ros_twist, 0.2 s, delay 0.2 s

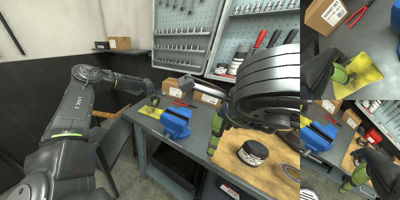R 361 23 1141, 0 0 -100, 100 0 0, 96, tips 15 -12 123, 21 106 124, 4 106 125, -13 107 122, -28 104 102. L 581 378 947, -14 0 -99, -99 -6 14, 14, tips 15 -26 124, 15 -67 126, 6 -43 74, -10 -40 66, -22 -39 59. Camera 95 56 1381, 68 51 -52, 60 -80 0

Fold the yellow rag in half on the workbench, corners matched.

right_twist: {linear: {x: 0.000, y: 0.000, z: 0.000}, angular: {x: 0.00, y: 0.00, z: 0.00}}
right_gripper: {position: 0.096}
right_thumb: {thumb_x: 0.000, thumb_y: 0.000, thumb_z: 0.000}
right_index: {index_x: 0.000, index_y: 0.000, index_z: 0.000}
right_middle: {middle_x: 0.000, middle_y: 0.000, middle_z: 0.000}
right_ring: {ring_x: 0.000, ring_y: 0.000, ring_z: 0.000}
right_little: {little_x: 0.000, little_y: 0.000, little_z: 0.000}
left_twist: {linear: {x: 0.043, y: 0.002, z: 0.068}, angular: {x: 0.01, y: -0.01, z: 0.18}}
left_gripper: {position: 0.031}
left_thumb: {thumb_x: 0.000, thumb_y: 0.029, thumb_z: 0.000}
left_index: {index_x: 0.000, index_y: -0.029, index_z: 0.000}
left_middle: {middle_x: 0.000, middle_y: 0.000, middle_z: 0.000}
left_ring: {ring_x: 0.000, ring_y: 0.000, ring_z: 0.000}
left_little: {little_x: 0.000, little_y: 0.000, little_z: 0.000}
